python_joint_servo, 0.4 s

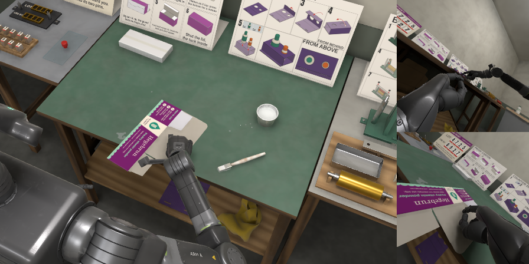R joints 28 37 -50 105 23 -49 33, 477 -105 793, 16 14 -98, 89 40 21, 0, tips 32 78 95, 29 112 121, 5 40 64, -10 38 59, -22 37 54. L joints -27 7 -4 77 142 -68 -80, 219 76 740, 19 -98 -1, -87 -17 -45, 0, tips 33 -78 94, 29 -110 121, 5 -40 64, -10 -38 58, -22 -37 55. Torso joints 311. Base. Camera -190 -486 1976, 54 24 -81, 42 -91 1
right.servo_j([0.490, 0.639, -0.874, 1.841, 0.393, -0.856, 0.572])
right.gripper.move(0.000)
right.move_thumb(0.032, 0.078, 0.095)
right.move_index(0.029, 0.112, 0.121)
right.move_middle(0.005, 0.040, 0.064)
right.move_ring(-0.010, 0.038, 0.059)
right.move_little(-0.022, 0.037, 0.054)
left.servo_j([-0.463, 0.122, -0.071, 1.351, 2.478, -1.194, -1.392])
left.gripper.move(0.000)
left.move_thumb(0.033, -0.078, 0.094)
left.move_index(0.029, -0.110, 0.121)
left.move_middle(0.005, -0.040, 0.064)
left.move_ring(-0.010, -0.038, 0.058)
left.move_little(-0.022, -0.037, 0.055)
torso.move(0.311)
base.move(0.000, 0.000, 0.000)

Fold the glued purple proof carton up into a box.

right.servo_j([0.384, 0.664, -0.868, 1.982, 0.292, -0.920, 0.638])
right.move_thumb(0.033, 0.078, 0.095)
right.move_index(0.029, 0.103, 0.124)
left.servo_j([-0.465, 0.126, -0.072, 1.356, 2.475, -1.187, -1.388])
left.move_little(-0.022, -0.038, 0.056)
